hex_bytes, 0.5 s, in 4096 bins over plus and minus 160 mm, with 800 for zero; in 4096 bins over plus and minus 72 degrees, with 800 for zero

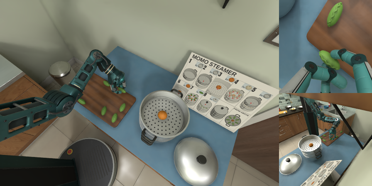R -93 663 396, 23 97 -11, -87 26 43, 31, tips 0 30 107, 18 11 152, -17 10 152. Base. Camera 739, 1 87 49, 100 -1 0

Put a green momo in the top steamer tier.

7FC7E1799800800800E45800800800800800800800800800800800800
